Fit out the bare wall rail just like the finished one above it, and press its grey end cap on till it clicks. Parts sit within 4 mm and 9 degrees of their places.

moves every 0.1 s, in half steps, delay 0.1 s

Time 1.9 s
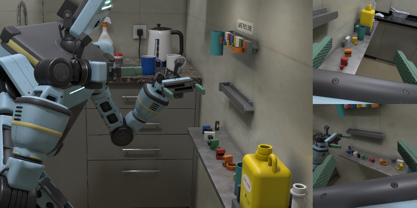C515 R487553546573507568568490428110e425619482 L536593640531507405405508470110e471649701

hold
R500496500 L500496500e499494508
R498486500e489480492 L500486500e495480521
R498474500e479464489 L500474500e493464531
R498462502e479454491 L498462500500500498500e493452531
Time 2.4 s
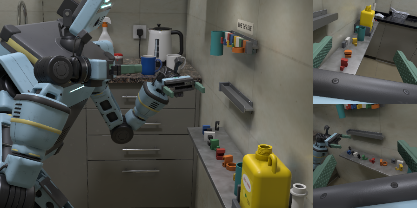C515 R486550546573507568568490428110e423615480 L536589640531507405405509470110e471645705

R500454502500500498500e483444491 L498452500e496444530
R500444500e488436488 L500442502e502438531
R498446500e489438490 L500446500e502442527
R498456500e490450497 L500456500498500500500e496450516
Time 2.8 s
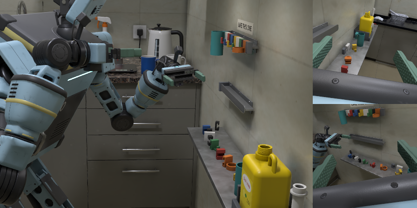C515 R486538546573506568568490428110e421602478 L535578640531507405405509470110e471632711

R500460500500500500500e490456501 L500460500e494454511
R500456500e490454501 L500456500e496450512
R498458500e488454502 L500458500e495450509
R498460500498500500500e485456504 L500458502500500498500e493450509
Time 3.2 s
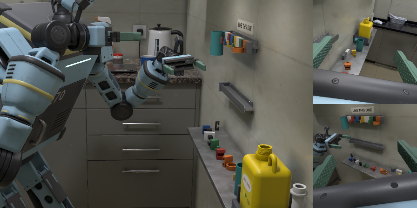C515 R486529546573506568568490428110e418592478 L535569640531506405405509470110e470622713

R498458500e485454504 L500456502e493448509
R500454502e485450504 L498454500e494444511
R500456502e483452506 L500456500e492446511
R498458500500500498500e481454507 L500458500e491446509
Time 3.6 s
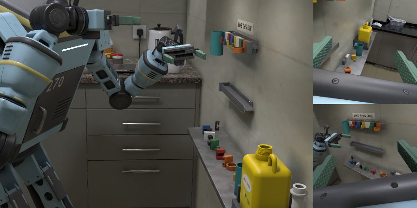C515 R485519546573506568568489428110e415581479 L535559640531506405405510470110e468610716

R498458500e479454507 L500458500e490446511
R500462500e479454507 L500462500e488446510
R502466498e478456509 L500466500e486446512
R504476499500500502500e474460510 L500476500e482448512
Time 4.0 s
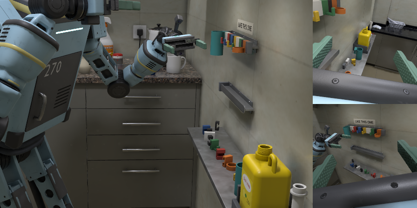C515 R485511546573505568568488428110e411571481 L535550640531506405405510470110e466598718

R507488497501500504500e474470510 L502488500502500502500e482456512
R508502497501502504500e481484505 L504504499501500504500e488474512
L502510498
hold
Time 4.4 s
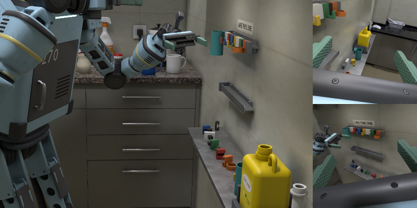C515 R487511546573507568568491427110e407568482 L536550640531507405405508470110e463592720

hold
hold
hold
R498498502500498500500
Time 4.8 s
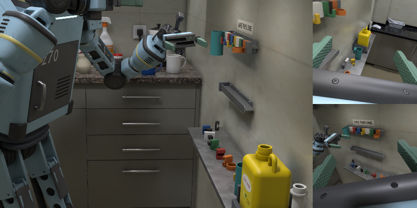C515 R487510546573507568568490427110e407567482 L535550640531507405405509470110e463592720

R497498504502496498500e496500499
R497494506503496494500e492502499
R495492509505494491500e490502499
R492492511508490489500e486506500
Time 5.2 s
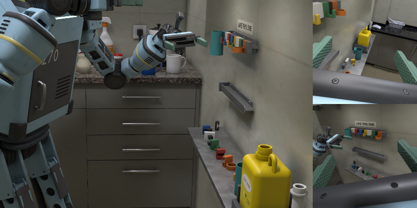C515 R486509547571503570570490430110e406568482 L535550640531507405405509470110e463592720

R490490511512490488500e482508499
R491484509514490484500e480506499
R491482505519492483500e476508501
R494480497521496481500e473508502
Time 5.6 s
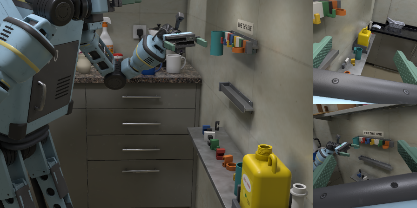C515 R484507549565487575574489434110e401569482 L535550640531507405405509470110e463592720

R498480488525500479500e469508502
R503482476529504482500e467508501
R511484465531512484500e467506501
R517492452532520486500e465506501
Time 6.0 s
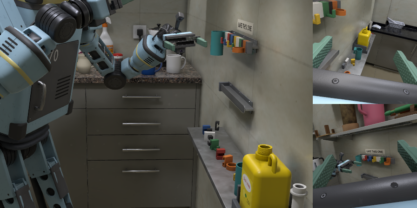C515 R485503544564464567570493429110e394571482 L535549640531507405405509470110e463592720

R525504439532526490500e464504501
R531516426531534496500e464502501
R536530416530542504500e463498503
R540554409527546512500e463498503
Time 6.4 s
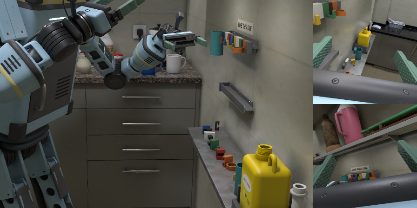C515 R492506529576449540551510415110e386571482 L535550640531507405405509470110e463592720

R538574404521550521500e464496501
R534596402516550529500e466494499
R526610407511550536500e468490499
R515622411506550541500e470490500
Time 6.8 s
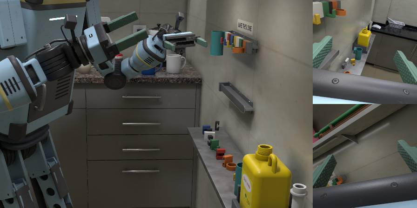C515 R499526508593464502513528405110e379571483 L535550640531507405405509470110e463592720

R502630419503546547500e472488500
R490638430500540553500e474488500
R478634442498534554500e476488499
R468630453496530554500e480490499
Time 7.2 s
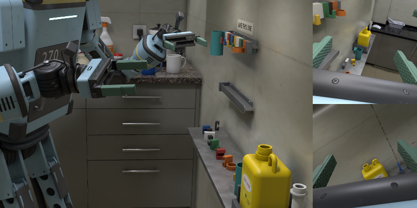C515 R498554493596500473474526407110e373569483 L535549640531507405405509470110e463592720

R461620462496524552500e482492499
R456602469495518546500e484486498
R457590478496514542500e488490498
R462572484497510536500e492494499
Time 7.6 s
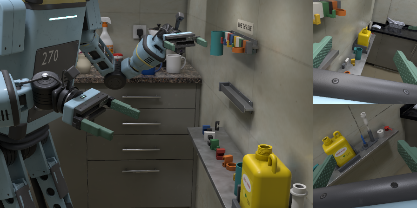C515 R489578486586531459454509412110e369567483 L535550640531507405405509470110e463592720

R467554489498508528500e494494499
R475540492499506522500e496496499
R484522496498502512500
hold
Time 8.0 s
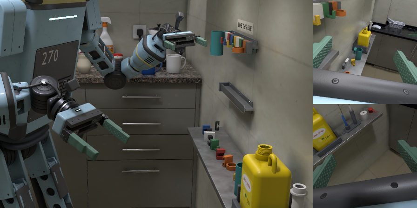C515 R484587484578543455450500413110e368566483 L535549640531507405405509470110e463592720

hold
hold
hold
hold
B501502506
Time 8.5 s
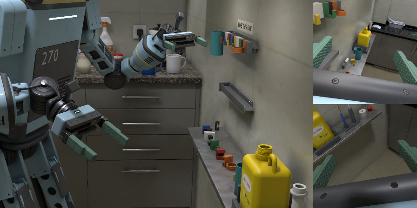C515 R484587484578543455450500413110e368565483 L535549640531507405405509470110e463592720

B503506517
B506511531
B508515543
R504500503500502502500 B509519554
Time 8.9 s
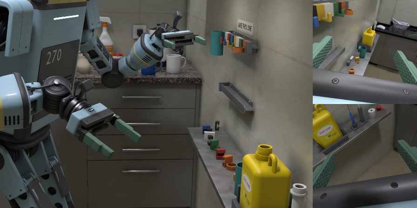C515 R498587494582543462458500409110e382565483 L536549654539507408408509462110e458592728

B510522563
R500498502500500500500 B512524569
B512526573
B512527576
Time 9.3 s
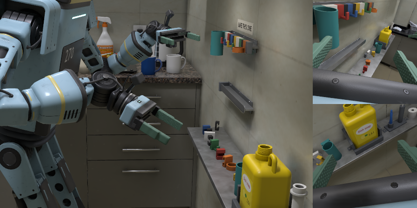C515 R528587524587544478476500403110e418566490 L534549688556507418417509444110e442592744

B512526575
B512525572
B511523566
B510520558
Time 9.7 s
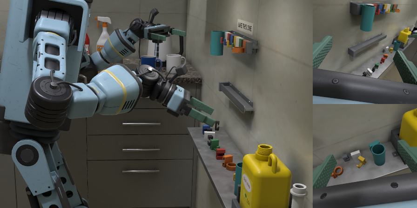C515 R553587562590544498498500400110e453566505 L523550723573507432431509428110e421592758

B508516548
R498500498 B506513537
B504508525
B502504512
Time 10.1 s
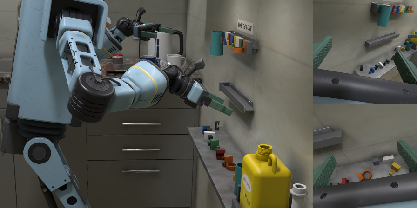C515 R563587584590544508509500400110e470566515 L514550741580507441440509420110e409592764

hold
hold
hold
hold
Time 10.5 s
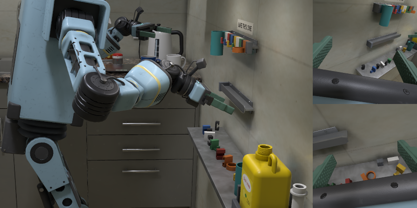C515 R563587584589544509510500400110e470566516 L513549741581507441441509420110e408592764

hold
R502508488500498502495
R502520470499498504482
R506536446499496506500
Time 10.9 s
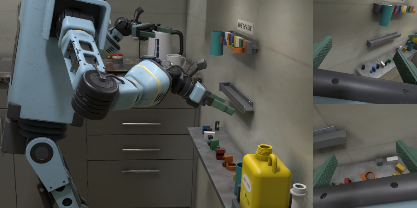C515 R563589582589545510511500401092e469562514 L513549741581507441441509420110e408592764

R506548428499494506486e464454472
R508556418499494508500e459466478
R508558416499494510486e460476482
R508556414499492510500
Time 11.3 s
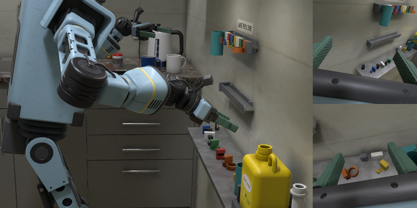C515 R565600565585550513516500401065e461554509 L513549741581507441441509420110e408592764

R506558414499492510496
R508556416499494508500
R507552422499494508500
R505540440499496506500
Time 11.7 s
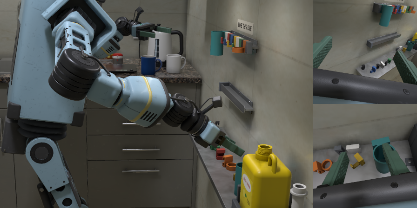C515 R567613547581556518521500402061e460549507 L513549741581507441441509420110e408592764

R503526462499498504500
R503512482
R501504494498500502500
hold
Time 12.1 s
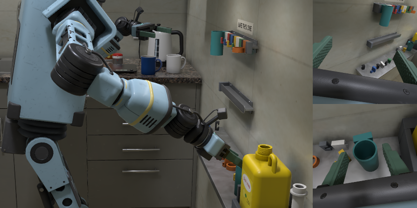C515 R568616542580557518522500402061e461547507 L513549741581507441441509420110e408592764

hold
R504510503
R512520504500498500500
R520528505
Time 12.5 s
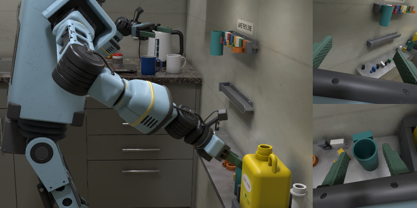C515 R569618542580558518523500403061e463548508 L513549741581507441441509420110e408592764

R521534505500498500500
R520532505
R514522504
R506512503
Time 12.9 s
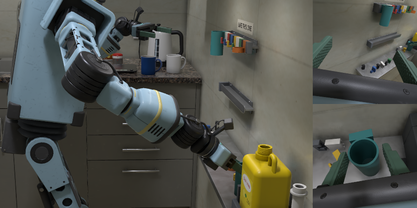C515 R573625544580557519523500403061e467553510 L514549741581507441441509420110e408592764

hold
hold
R500498500500500500460
R500500500500500500460
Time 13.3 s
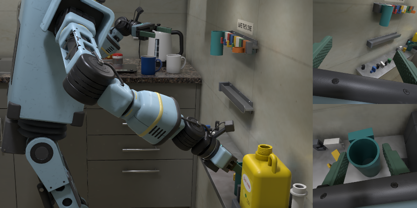C515 R573625544580558519523500403058e467554510 L513549741581507441441509420110e408592764

R500500500500500500460
R500500500500500500460
R500500500500500500490
R500500500500500500490
R500500500500500500490
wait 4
R500488500
R501472506
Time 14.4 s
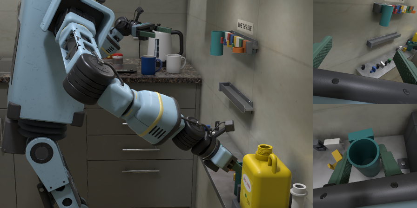C515 R573625544580558519523500403047e467553510 L513549741581507441441509420110e408592764

R498454526500502500500
R495442548500506500500
R495436564500508500500e501484496
R496436570500506500500
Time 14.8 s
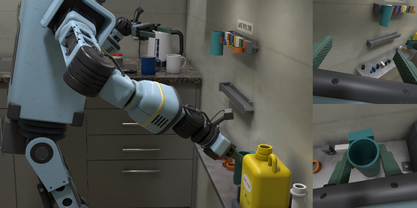C515 R572614551580558517521500402047e468547509 L513549741581507441441509420110e408592764

R496442572500506498500
R496450572500508498500
R494460572500510500500e518544517
R494468572500508500500e511574524
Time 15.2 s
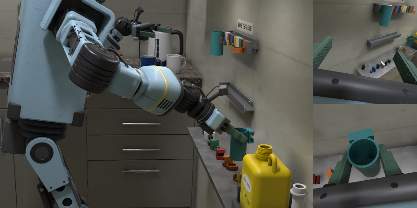C515 R571602566581557512515499401047e472550511 L514549741581507441441509420110e408592764

R498476572502506500500e517584535
R508476572502506500500
R517476563500504500500
R524482542
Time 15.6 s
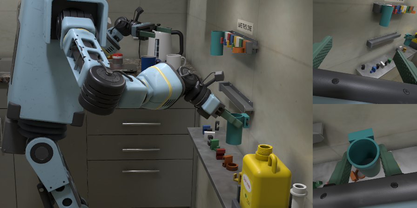C515 R571597582581558508510500400047e478567519 L513549741581507441441509420110e408592764

R521488519
R512496504
hold
hold
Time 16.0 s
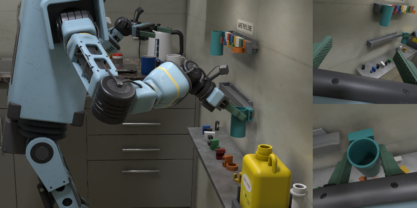C515 R575595585581558508510500400047e480569522 L514549741581507441441509420110e408592764

hold
R498498512
R495498521
R494498527500502502500
